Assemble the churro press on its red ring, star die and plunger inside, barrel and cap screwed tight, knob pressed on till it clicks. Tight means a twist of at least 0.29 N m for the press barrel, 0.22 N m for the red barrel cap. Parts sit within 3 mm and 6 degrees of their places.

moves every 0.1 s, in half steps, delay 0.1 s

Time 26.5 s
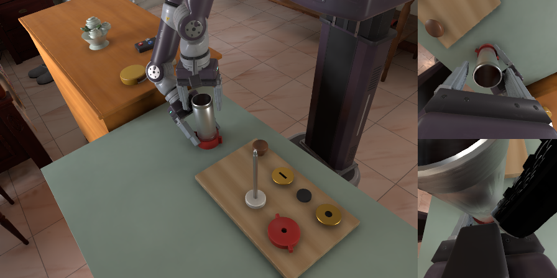C545 R480662414552564443426500432067e483571476 L480634416500600500400500507078e517518425

L501498501500384500500
L501498501500382500500
L503500500500382500500
L503500500500384500500
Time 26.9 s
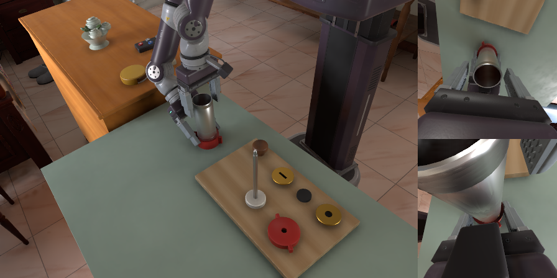C545 R480662414552564443426500432067e483571476 L480634416500600500430500429078e517518425

L501498501500384500500
L501498501500382500500
L501498501501382501500
L501498501501382501500
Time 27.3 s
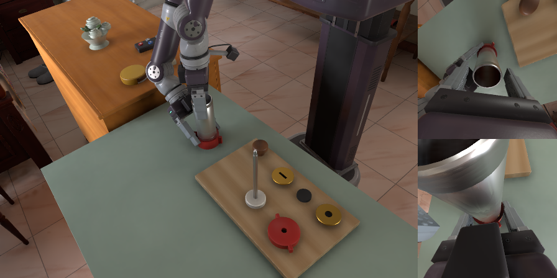C545 R480662414552564443426500432067e483571476 L480634416500600500508500400078e517518425

L501498501500384500500
L501498501500384500500
L501498501500382500500
L501498501500382500500
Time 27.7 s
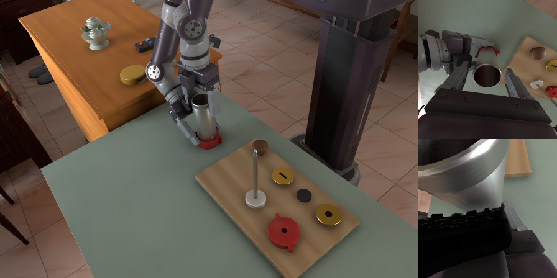C545 R480662414552564443426500432067e483571476 L480634416500600500581500441078e517518425

L503498500500384500500
L503498500499406501500
L501498501499434501471
L503498503500464500500
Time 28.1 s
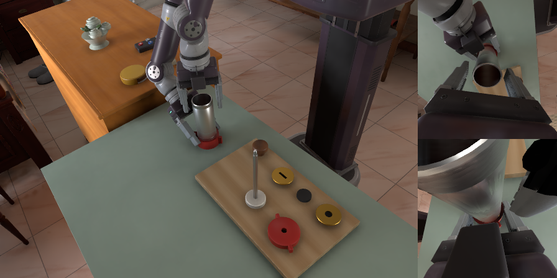C545 R480662414552564443426500432067e483571476 L480634416500600499599500512077e517518425

L501498501
hold
L501498501500504500500
L501498501500540500493
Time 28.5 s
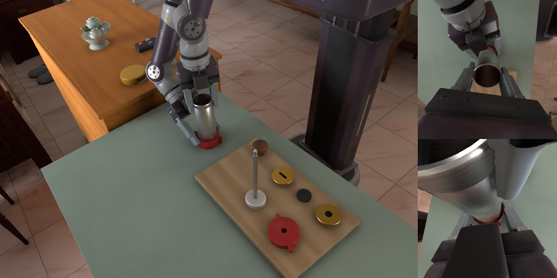C545 R481662414552564444426500432067e483571476 L480634416500600500598500522054e517518425

L501498501500588500500
L501498501500616500504
L501498501500622500500
L501498501500622500500
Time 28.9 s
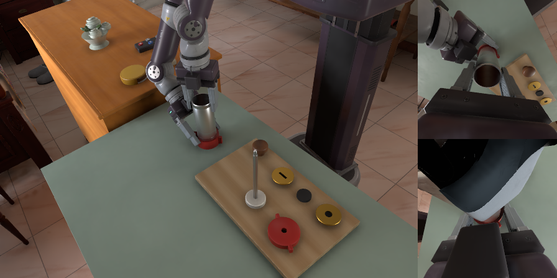C545 R480662414552564443426500432067e483571476 L480634416500600500591500459054e517518425

L503498500500622500500
L504498501500622500500
L504498501499622499500
L503498503499622499500
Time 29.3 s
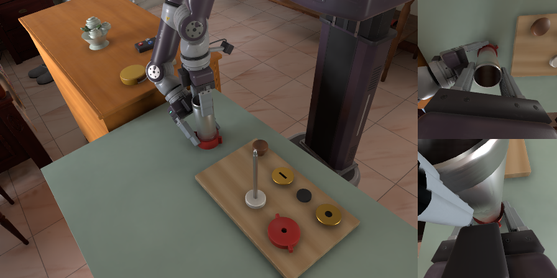C545 R480662414552564444426500432067e483571476 L480634416499600500526500403054e518518425

L501498501499622499500
L501498501499622499500
L503498500499622499500
L503498500499622499500
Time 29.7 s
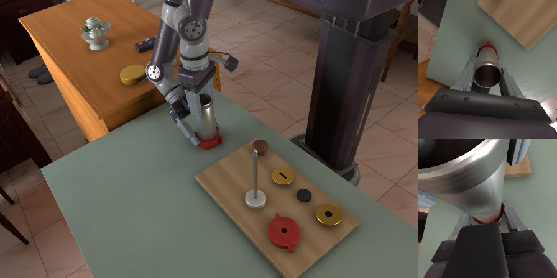C545 R480662414552564443426500432067e483571476 L480634416500600500441500419054e517519425

L503498500497622500500
L503498500499622501500
L501498501500622500500
L501498501499622499500
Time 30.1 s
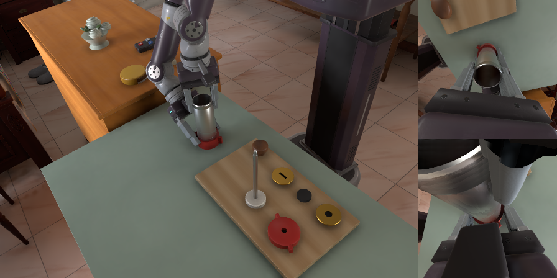C545 R480662414552564443426500432067e483571476 L480635416500600500400500495054e518519425

L501498501497622500500
L503498500499622501500
Re499502499 L503498500500620500500e493498496
L503498500500582500500
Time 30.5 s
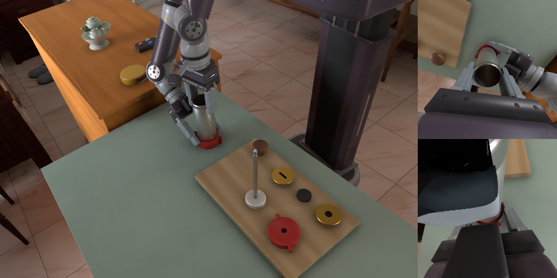C545 R480662414552564443426500432067e483571476 L480635416500600500434500575054e518519425

L501498501500534500500
hold
hold
L501498501499500501524
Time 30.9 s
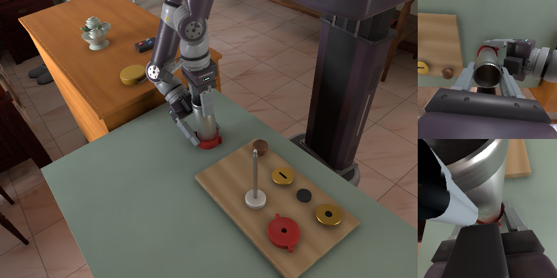C545 R480662414552564443426500432067e483571476 L480635416500600500455500589054e517518425

hold
hold
hold
L503498500500498500500
L503498500500462500500
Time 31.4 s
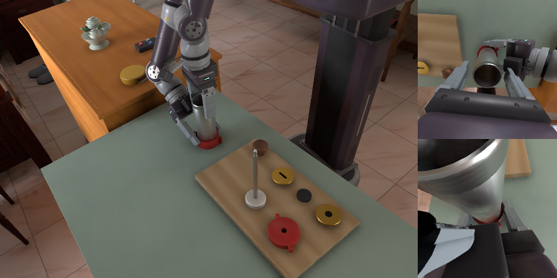C545 R480662414552564443426500432067e483571476 L480635416500600500455500589078e517518425

L501498501500414500500
L501498501500388500500
L501498501500382500500
L501498501500382500500
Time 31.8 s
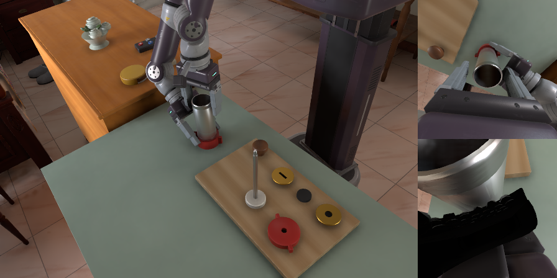C545 R480662414552564443426500432067e483571476 L480635416500600500412500547078e517518425

L501498501500382500500
L501498501500380500500
L501498501500380500500
L501498501500382500500
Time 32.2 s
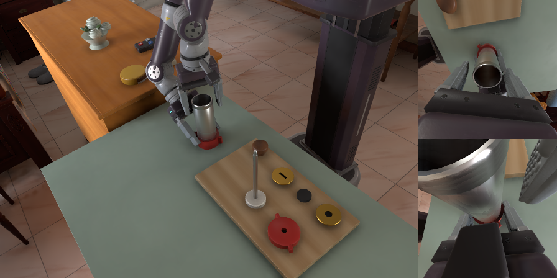C545 R480662414552564443426500432067e483571476 L480635416500600500407500462078e517518425

L503498500500382500500
L503498500500382500500
L503498503499382501500
L503498503499382501500
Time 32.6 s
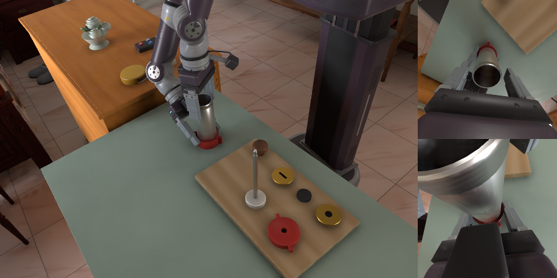C545 R480662414552564443426500432067e483571476 L480635416500600500469500405078e517518425

L501498501501380501500
L501498501501380501500
L503500500500382500500
L501498501500382500500
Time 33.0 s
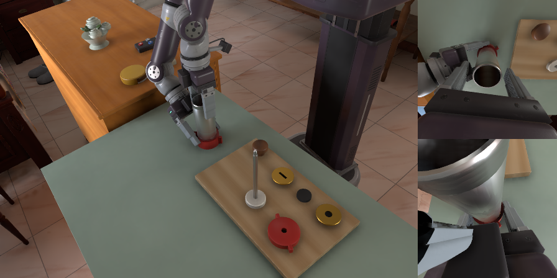C545 R480662414552564443426500432067e483571476 L480635416500600500552500415078e517518425

L501498501501382501500
L501498501501382501500
L503498500500382500500
L501498501500404500500
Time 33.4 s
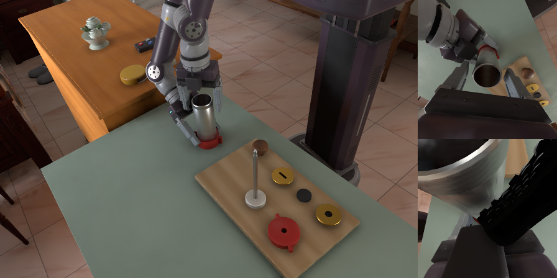C545 R480662414552564443426500432067e483571476 L480635416500600500599500485078e517519425

L501498501499434501471
L501498501499464501500
hold
hold
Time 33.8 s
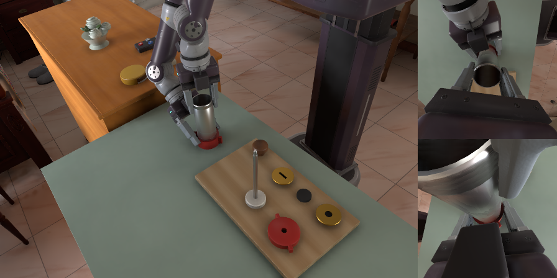C545 R480662414552564443426500432067e483571476 L480635416500600499596500527054e517519425

L501498501500504500500
L501498501500538500493
L501498501500582500500
L501498501500606500500
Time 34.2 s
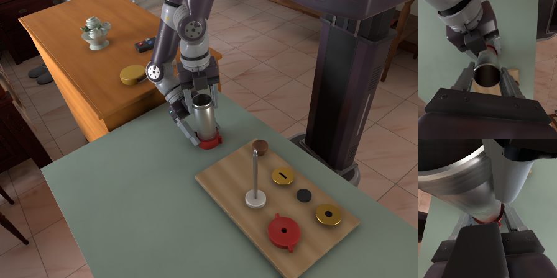C545 R480662414552564443426500432067e483571476 L480635416500600499600500509054e517519425

L503498503500610500500
L504498501500612500500
L503498500499614499500
L503500500500612497500
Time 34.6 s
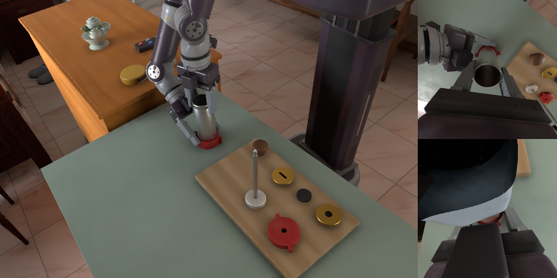C545 R480662414552564443426500432067e483571476 L480635416499600500575501434054e517518425

L501500501499612499500
L503498503499612499500
L501498501499612499500
L503500500499612499500
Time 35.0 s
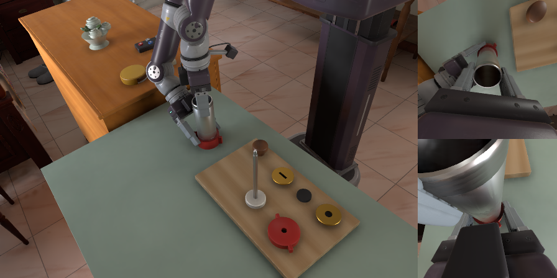C545 R481662414552564443426500432067e483571476 L480635416500600500503500400054e517519425

L503500500499614499500
L503498500497614500500
L503500500497612500500
L503500500497612500500
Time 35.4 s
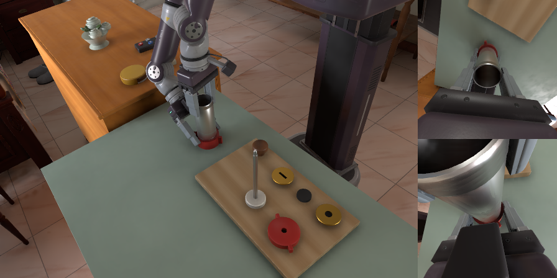C545 R480662414552564443426500432067e483571476 L480635416500600500428500430054e517519425

L503500500497612500500
L503500500499612501500
L503500500499612501500
L501500501499612501500
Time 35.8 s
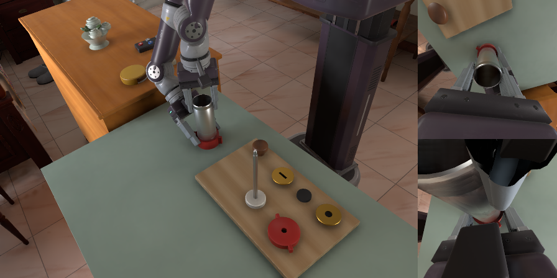C545 R480662414552564443426500432067e483571476 L480635416500600500400500505054e517519425

L501500501497612500500
L501500501500614500500
L503500500500610500500
L503500500499576501500
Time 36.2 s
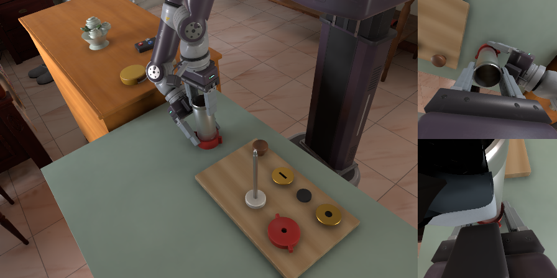C545 R480662414552564443426500433067e483571476 L480635416500600500436500577054e517519425

hold
L500500500500506500500
hold
hold
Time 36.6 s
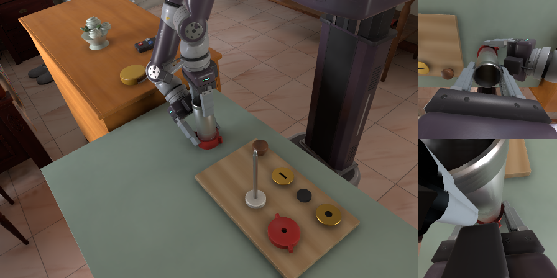C545 R480662414552564443426500432067e483571476 L480635416500600500456500590054e517519425

L501498501500500500500
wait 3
L501498501500500500524
hold
hold
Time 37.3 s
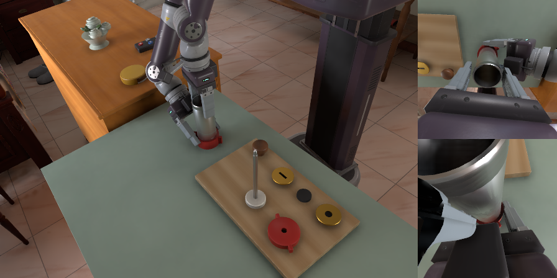C545 R480662414552564443426500432067e483571476 L480635416501600500456500590078e517519425

hold
hold
L503498500499470501500
L503498500499422501500
L501500501500392500500
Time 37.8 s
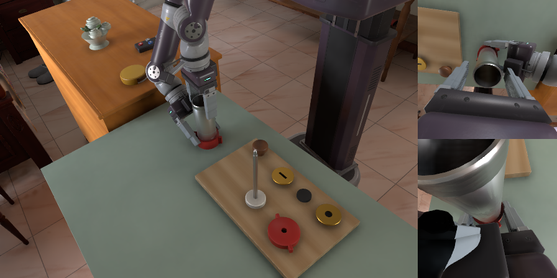C545 R480662414552564444426500432067e483571476 L480635416500600500443500582078e517519425

L501500501500384500500
L501498501500382500500
L501496501499382501500
L501498501499382501500
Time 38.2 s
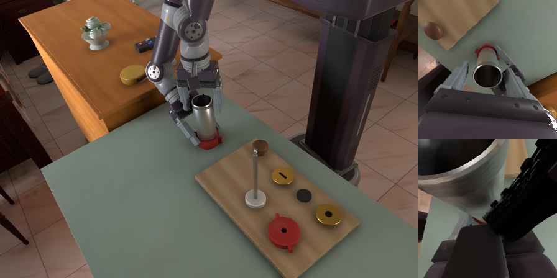C545 R480662414552564444426500432067e483571476 L480635416500600500401500511078e517519425

L501498501500382500500
L501498501501382501500
L503498500501382501500
L503498500500382500500
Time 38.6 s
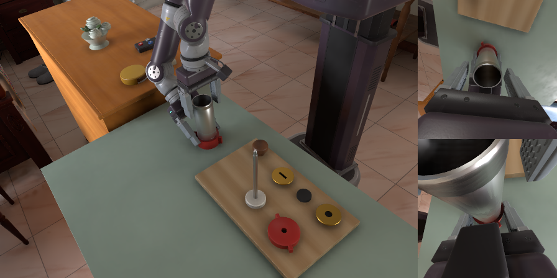C545 R480662414552564443426500432067e483571476 L480635416500600500427499432078e518519425

L501498501500382500500
L501500501500384500500
L501498501500384500500
L501498501501382501500
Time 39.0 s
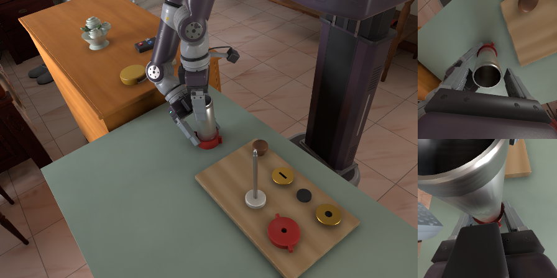C545 R480662414552564443426500432067e483571476 L480635416500600499504499400078e518519425

L501498501501382501500
L504498501500382500500
L504498501500382500500
L501498501500384500500
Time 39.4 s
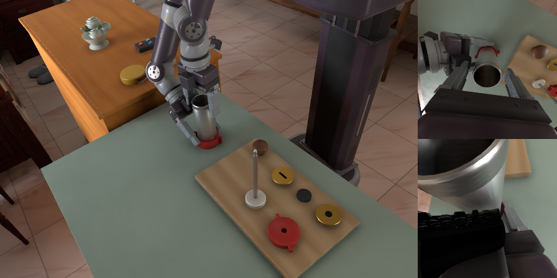C545 R480662414552564443426500432067e483571476 L480635416500600499579499438078e518519425

L501498501501384501500
L501498501501400501500
L501498501500428500465
L501498501500458500500
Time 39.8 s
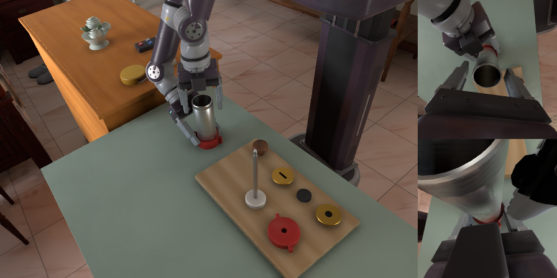C545 R480662414552564443426500432067e483571476 L480635416500600500599500510073e518519425

hold
hold
hold
L501498501500530500500
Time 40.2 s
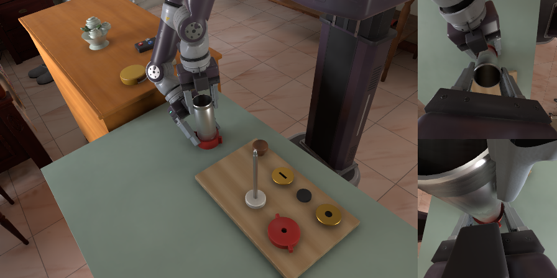C545 R480662414552564443426500432067e483571476 L480635416500600500597500523054e518519425

L501500501500578500500
L501500501500610500500
L501500501500620500500
L501500501500622500500
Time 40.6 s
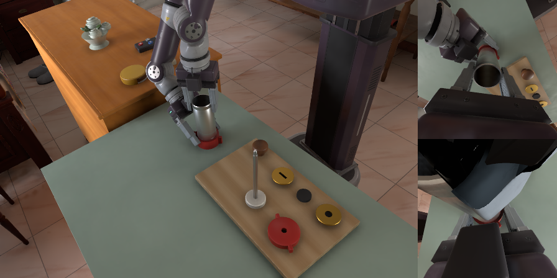C545 R480662414552564443426500432067e483571476 L480635416500600500594500465054e518520425

L503500500500622500500
L503500500500622500500
L503500500500620500500
L501500501499620499500
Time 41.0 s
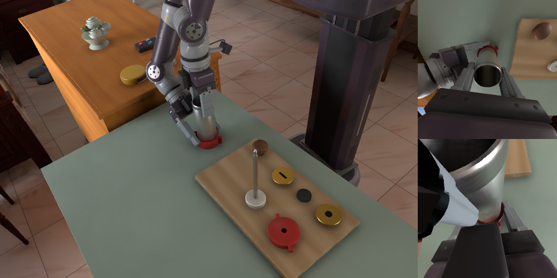C545 R480662414552564444426500432067e483571476 L480635416500600500532500405054e518520425

L501500501497622500500
L503500500499622501500
L503500500500622500500
L503500500499622499500
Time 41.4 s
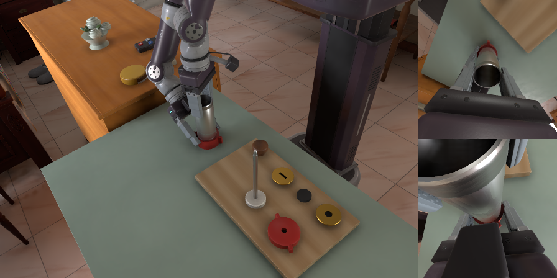C545 R480662414552564444426500432067e483571476 L480635416500600500447500415054e518520425

L501500501497622500500
L503500500497620500500
L503500500497620500500
L503500500500622500500
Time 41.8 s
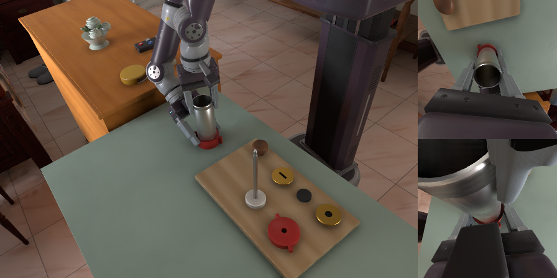C545 R481662414552564443426500432067e483571476 L480635416500600500401500487054e518520425

L503500500500622500500
L503500500499600501500
L501500501497568500500
L501500501497546500500
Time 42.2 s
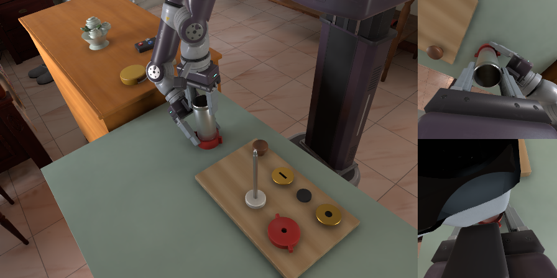C545 R481662414552564443426500432067e483571476 L481636416500600500421500561054e518520425

L500500500500538500500
L501500499500528500500
hold
hold
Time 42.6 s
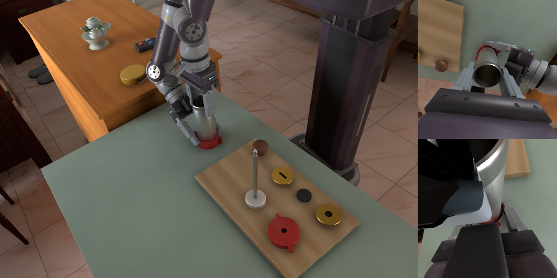C545 R480662414551564443426500433067e483571476 L480636416500600500437500578054e518520425

hold
L501500501499506501500
L501500501499510501500
L501500501500512500500
L503500500500510500500
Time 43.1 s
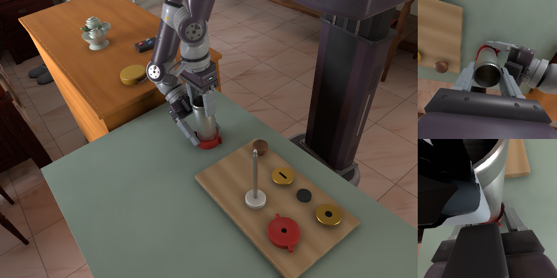C545 R480662414551564443425500433067e483571476 L480636416500600500439500579054e518520425

L503500500499508501500
hold
hold
L501500501499504499510
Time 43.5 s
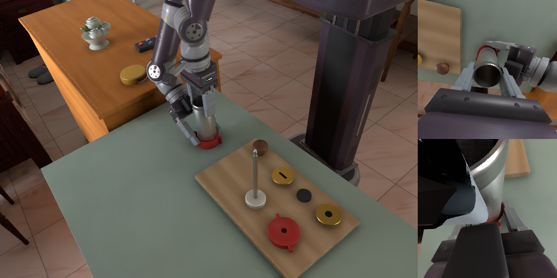C545 R480662414551564443425500434067e483570476 L480636416500600500442500581054e518520425

hold
hold
hold
L503494500
